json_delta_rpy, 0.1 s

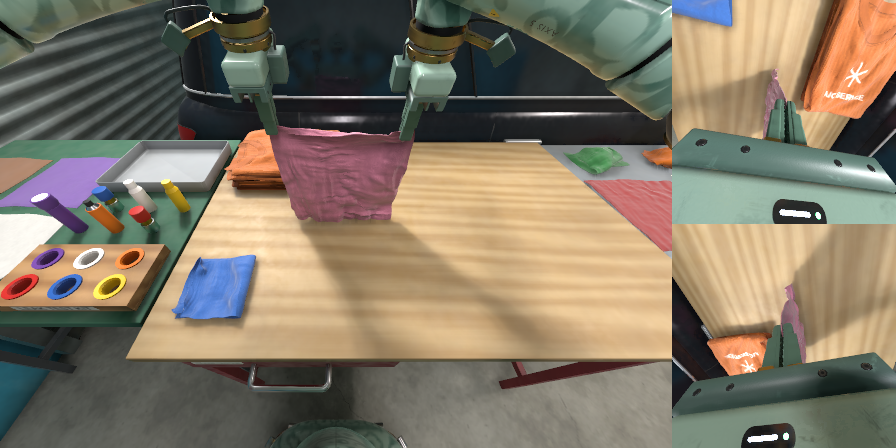R 590 -127 1056, 18 0 -98, -98 1 -18, 2. L 591 114 1067, 18 0 -98, 98 0 18, 3. Base. Head 0 49. Camera 198 0 1249, 66 0 -75, 0 -100 0

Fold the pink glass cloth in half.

{"right": {"position": {"x": -8.8, "y": -0.2, "z": -7.3}, "rotation": {"roll": 0.0, "pitch": 0.4, "yaw": -0.1}, "grip": 0.00}, "left": {"position": {"x": -9.1, "y": -0.5, "z": -6.8}, "rotation": {"roll": 0.0, "pitch": 0.4, "yaw": 0.0}, "grip": 0.05}}
